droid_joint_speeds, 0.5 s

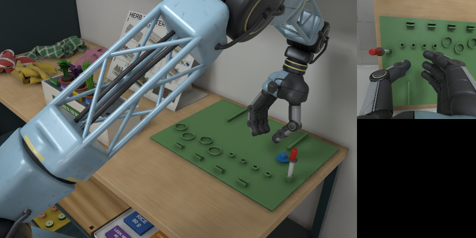R joints 47 51 30 73 -18 78 -78, 702 -350 107, -23 20 -95, 48 87 7, 28, tips 0 -27 176, 30 24 178, 0 25 178, -30 25 178. Torso joints 503. Base. Camera -190 -374 662, 81 27 -51, 31 -95 0

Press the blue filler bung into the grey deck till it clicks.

[-0.02, 0.23, -0.06, -0.30, -0.03, 0.12, -0.10, 0.81, 0.000, 0.000, 0.000, 0.000, 0.000, 0.000, 0.000, 0.000, 0.000, 0.000, 0.000, 0.000, 0.000, 0.000, 0.000, 0.000]
